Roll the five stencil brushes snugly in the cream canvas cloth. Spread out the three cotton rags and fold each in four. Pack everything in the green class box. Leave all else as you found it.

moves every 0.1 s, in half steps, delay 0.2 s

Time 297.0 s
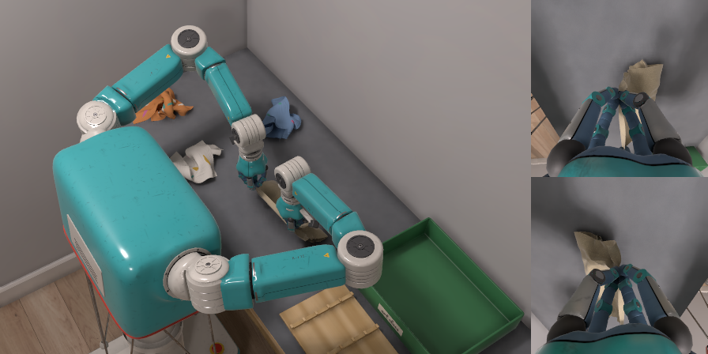C549 R529851509506600504402505521000t500495624i507500625m500506628r493500628e557791443 L501850545506600504520495598000t500505624i507500625m500493625r494500625e458779601

R504478501 L504478501501500496500
R503482503503500499500 L503482503
R501486503 L502486501
R500492500501500498500 L500492500
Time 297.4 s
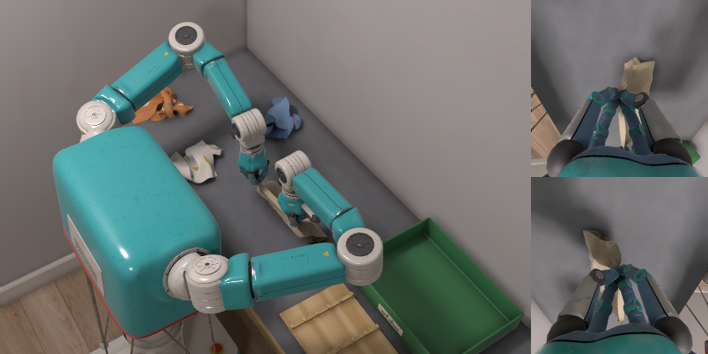C549 R530846510508600505402507521000t500495624i507500625m500506628r493500628e556788443 L502846546508600505520493598000t500505624i507500625m500493625r494500625e457777601

hold
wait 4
R498496499
L499496497
hold
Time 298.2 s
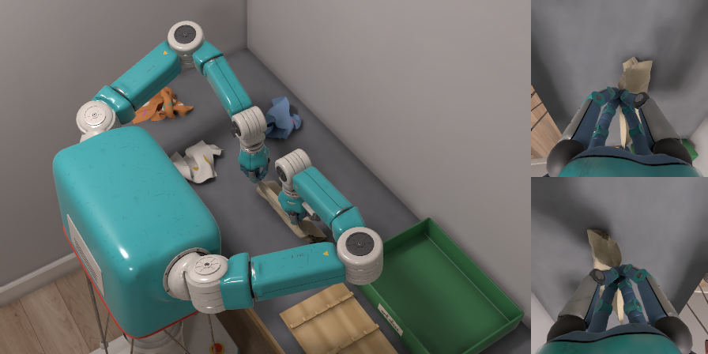C549 R531845510509599505402507521000t500495624i507500625m500506628r493500628e556787443 L502845546508600505520493598000t500506625i508500625m500493625r494500625e457776601

hold
hold
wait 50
R500492500504500495500 L500492500505500493500
R502486501508500488500e497480497 L502484501508500488500
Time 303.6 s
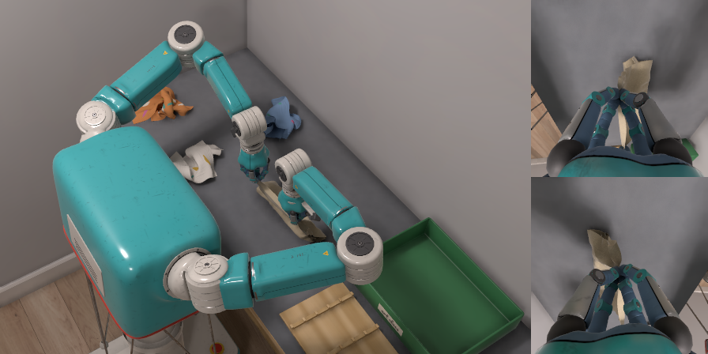C549 R531845510509599505402507521000t500495624i507500625m500506628r493500628e556787443 L502845546508600505520493598000t500506625i507500624m500493625r494500625e457776601

R502480501512500483500e498480493 L503480503512500485500
R502480501512500483500e498484495 L503480503512500483500
R502482501512500483500 L504482501512500483500
R502482501510500482500 L504482501510500482500
